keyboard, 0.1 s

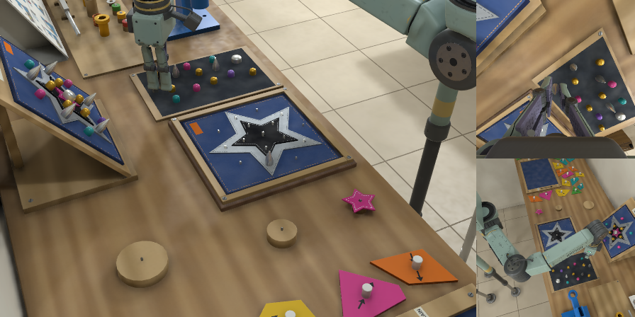R -157 622 966, 0 100 0, 21 0 98, 12. Base. Camera 681, -1 65 76, 100 2 0

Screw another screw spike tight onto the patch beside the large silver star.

> d14 r3 s8 q5 x4
